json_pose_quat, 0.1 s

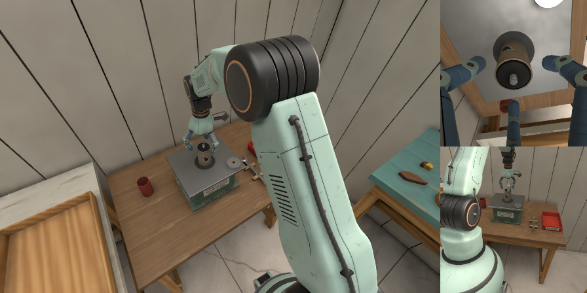R 541 -34 267, 0 0 -100, -76 65 0, 81, tips 0 -47 147, 42 24 147, -43 25 147. Base. Camera 42 171 820, 60 -34 -73, -49 -87 0
{"arm": {"position": [0.541, -0.034, 0.267], "rotation": [0.002, -0.416, 0.909, 0.001], "gripper": 0.081, "thumb": [0.000, -0.047, 0.147], "index": [0.042, 0.024, 0.147], "middle": [-0.043, 0.025, 0.147]}, "base": [0.000, 0.000, 0.000]}

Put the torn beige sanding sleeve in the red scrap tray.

{"arm": {"position": [0.541, -0.034, 0.247], "rotation": [0.002, -0.417, 0.909, 0.000], "gripper": 0.072, "thumb": [0.000, -0.042, 0.147], "index": [0.039, 0.022, 0.147], "middle": [-0.039, 0.022, 0.147]}}
